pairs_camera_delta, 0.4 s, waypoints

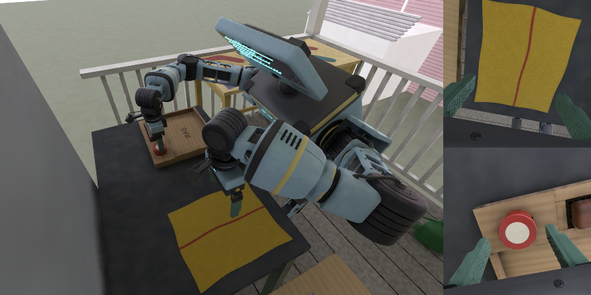R -262 -21 938, -1 74 67, -44 -61 66, 75. L 5 119 578, -1 73 68, -44 -61 65, 110. Base. Camera 706, 1 -73 -68

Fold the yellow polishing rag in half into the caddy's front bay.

R: position x=+0 y=-4 z=-4 rotation rx=+0.1 ry=+0.0 rz=+0.0 | L: position x=+0 y=+0 z=+0 | base forward=+0 left=+0 turn_left=+0.1
